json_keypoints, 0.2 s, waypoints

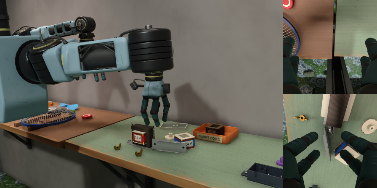R 390 -310 105, 0 1 -100, 98 19 0, 36, tips 19 -27 131, 19 26 131, -19 26 131, -19 -26 131. L 440 79 226, 0 0 -100, 0 -100 0, 112, tips 19 66 131, 19 -66 131, -19 -66 131, -19 66 131. Base. Camera -332 -894 367, 73 65 -18, 65 -75 -6
{"right": {"points": [389.6, -311.6, 225.0, 362.0, -315.8, 105.0, 417.3, -305.0, 105.1], "thumb": [18.6, -26.6, 130.6], "index": [18.6, 26.0, 130.9], "middle": [-18.6, 26.1, 131.0], "ring": [-18.6, -26.3, 131.1]}, "left": {"points": [440.5, 79.3, 346.3, 440.2, 13.5, 226.3, 440.2, 145.2, 226.4], "thumb": [18.5, 66.1, 131.0], "index": [18.6, -66.1, 131.1], "middle": [-18.6, -66.1, 131.0], "ring": [-18.6, 66.1, 131.0]}, "base": [0.0, 0.0, 0.000]}

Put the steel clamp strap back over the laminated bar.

{"right": {"points": [388.7, -350.7, 218.2, 361.2, -356.9, 98.2, 415.6, -343.3, 98.2], "thumb": [18.6, -26.7, 130.6], "index": [18.6, 25.5, 130.8], "middle": [-18.6, 25.3, 130.9], "ring": [-18.6, -26.7, 131.0]}, "left": {"points": [440.1, 79.3, 346.4, 440.0, 13.6, 226.3, 440.0, 145.3, 226.4]}, "base": [-0.3, -0.4, 0.000]}
